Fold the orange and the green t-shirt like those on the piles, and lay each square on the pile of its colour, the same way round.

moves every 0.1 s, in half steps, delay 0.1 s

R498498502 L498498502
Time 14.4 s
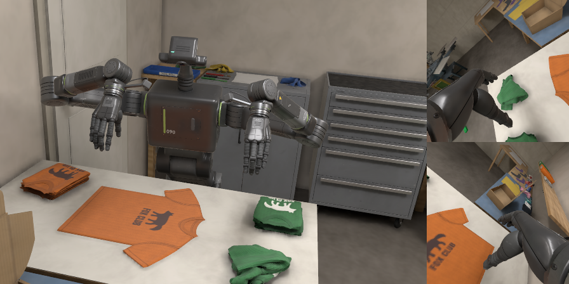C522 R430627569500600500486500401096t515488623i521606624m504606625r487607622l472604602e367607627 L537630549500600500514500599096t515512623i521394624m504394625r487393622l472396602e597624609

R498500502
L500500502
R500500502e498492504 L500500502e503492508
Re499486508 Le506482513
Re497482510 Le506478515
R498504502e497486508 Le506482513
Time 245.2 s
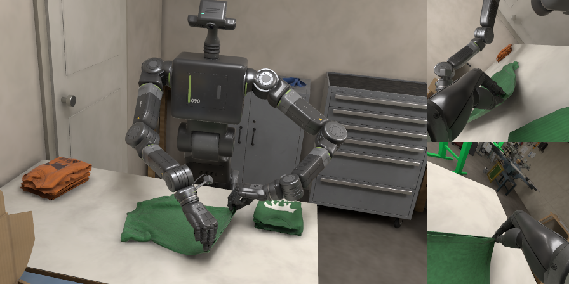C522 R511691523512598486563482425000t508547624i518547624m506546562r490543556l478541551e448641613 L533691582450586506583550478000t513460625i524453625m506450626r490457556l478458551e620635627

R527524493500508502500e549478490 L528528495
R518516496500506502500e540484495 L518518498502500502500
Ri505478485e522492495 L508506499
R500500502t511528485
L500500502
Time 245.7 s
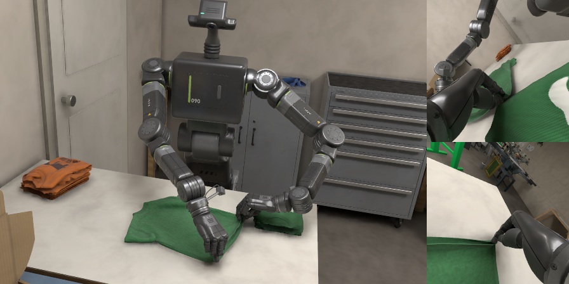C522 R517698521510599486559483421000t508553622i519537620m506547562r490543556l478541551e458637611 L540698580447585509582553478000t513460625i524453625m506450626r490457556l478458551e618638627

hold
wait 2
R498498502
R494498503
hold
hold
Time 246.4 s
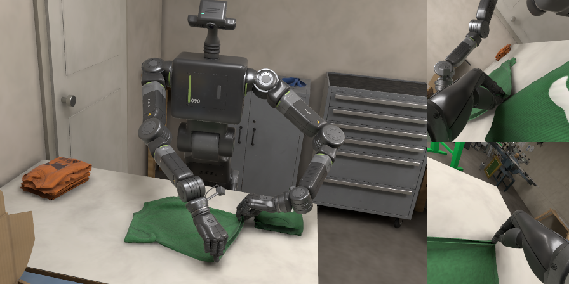C522 R517698521510598486559483421000t508553621i519537620m506547562r490543556l478541551e458637611 L540698580448585509582553478000t513460625i524453625m506450626r490457556l478458551e618638627

hold
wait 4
Rt510522490i503486491m500499501r500500501l500500501 L496498502498500496500t505470485i495512494m499513491r500500501l501501501
Rt508501499i499505501m500497505r500500503l501498502 L496496502497500490500t503488494i499498499m500500496r500501502l500500503
R500496502t506482502i496528506m500497510r500498507l501498505 L494494501496500486500t502508499i500483501m501485500r500502506l501502506
Rt505477502i496529505m500497511r500497508l501498507e501490494 L494494501496500486500t502515500i499480501m500484500r500502509l501502507
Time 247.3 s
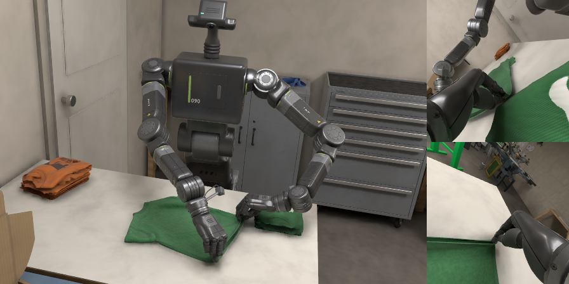C522 R517698521510598486559483421000t508552622i519539620m506547562r490543557l478541552e458637611 L540698580450586508584550478000t513459624i525452625m506449625r490458557l478459552e619637627

Rt507474503i496533506r500498506l500499506 L494496503496500486500t501519501i499481500m500483501
R498498502t508465504i495538506m500499504r500499503 L496496502496500486500i499490500m500492500
Rt508474503i497525503m500500502r500500502e502494496 L496496502494500487500t500509500i500497500l500500501
Rt502493501i500503500 L494496503494500487500t500502500i500501500m500501500
Rt499504501i500494501 L496496502t500498500
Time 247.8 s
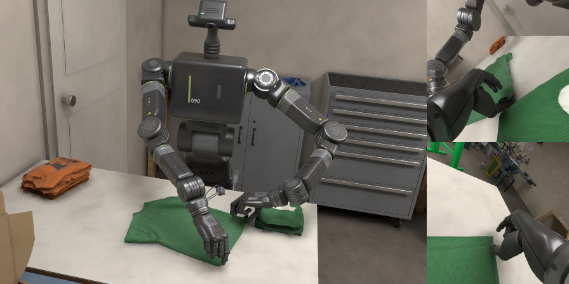C522 R518698521510598486559483421025t516520624i515576625m506543574r490540565l479539559e457635610 L539698580462592505589538476032t515477624i524430625m506431625r490460566l479461559e620634626

Ri500492500
Ri500495500 Lt500497500
hold
hold
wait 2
L494498503
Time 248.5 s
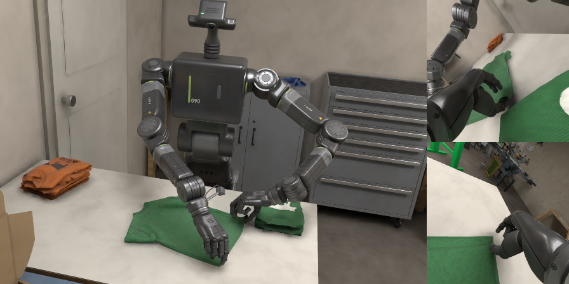C522 R517698521510598486559483421018t515524625i515570626m506543574r490540566l479539559e457635610 L539698580465594503590535476028t515475624i524432625m506432625r490460566l479461559e620633626

hold
L494498503
hold
L498498502
hold
R500494502 L502496502500500498500
